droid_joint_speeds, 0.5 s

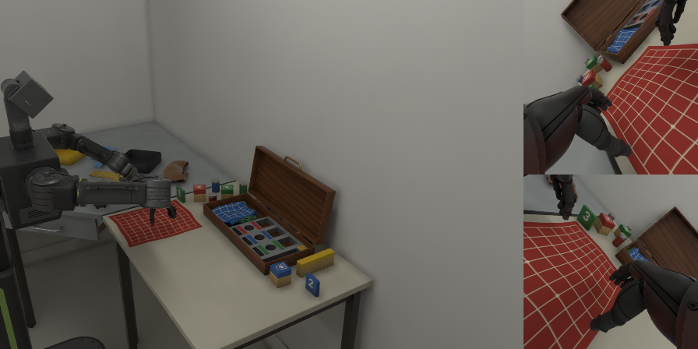R joints 86 27 -112 114 34 -67 95, 485 -18 64, 4 1 -100, 98 20 4, 70, tips 13 -2 105, 18 81 105, 3 80 105, -11 81 102, -23 79 90. L joints 67 57 -90 119 35 -57 64, 499 174 64, 3 -1 -100, -97 22 -4, 70, tips 13 2 105, 17 -81 105, 3 -81 105, -11 -81 102, -23 -81 89. Torso joints 715. Base. Camera -118 -1636 1048, 50 76 -42, 84 -54 2

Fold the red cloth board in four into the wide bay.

[-0.11, -0.08, -0.03, -0.13, -0.03, -0.14, 0.24, 0.11, -0.002, -0.002, 0.000, 0.000, 0.000, 0.000, 0.000, 0.000, 0.000, 0.000, 0.003, 0.000, 0.000, 0.000, 0.000, -0.14, -0.11, 0.00, -0.07, -0.19, -0.17, 0.29, 0.11, 0.000, 0.000, 0.000, 0.000, 0.000, 0.000, 0.000, -0.002, 0.000, 0.000, -0.002, 0.000, 0.000, -0.001, -0.002, -0.002, 0.000, 0.000, 0.000]
